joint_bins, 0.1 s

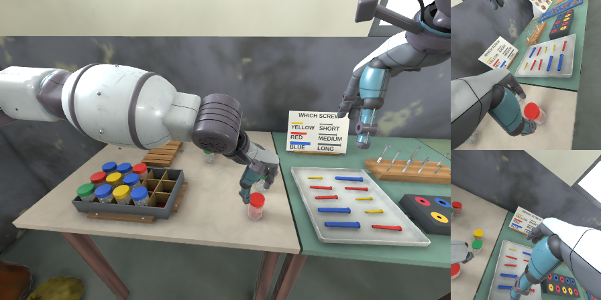R joints 138 47 -73 121 75 -97 70, 670 -116 305, 0 0 -100, 100 0 0, 119, tips 21 -14 152, 30 130 154, 6 130 155. L joints -39 129 76 132 65 -60 58, 617 58 103, -1 0 -100, -85 52 1, 39, tips 21 -17 153, 22 -99 155, 9 -54 93. Torso joints 295. Camera 258 29 464, 79 27 -55, 32 -95 0

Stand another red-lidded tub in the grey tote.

131 127 130 126 130 126 127 255 128 128 128 128 128 128 128 128 128 127 128 129 128 126 128 128 79 128 126 128 128 130 128 128 128 128 121
